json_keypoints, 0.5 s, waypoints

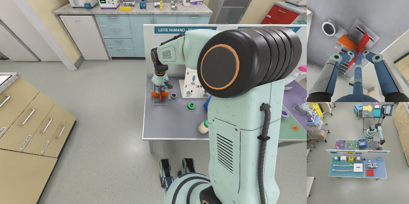R 500 142 82, 3 -3 -100, -4 100 -4, 0, tips 0 -10 146, 6 4 146, -5 4 146. Base. Head -3 55. Camera 51 206 593, 57 -3 -82, -5 -100 0
{"arm": {"points": [496.6, 146.0, 202.0, 500.6, 131.9, 82.5, 499.8, 151.8, 81.8], "thumb": [0.0, -9.6, 146.4], "index": [6.0, 4.2, 145.9], "middle": [-5.1, 4.3, 145.9]}, "base": [0.0, 0.0, 0.000], "head": [-0.050, 0.958]}

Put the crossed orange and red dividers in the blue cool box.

{"arm": {"points": [496.8, 146.1, 201.3, 501.0, 126.7, 81.9, 499.8, 157.3, 80.9], "thumb": [0.0, -15.9, 146.8], "index": [11.5, 7.5, 146.5], "middle": [-11.3, 7.7, 146.3]}}
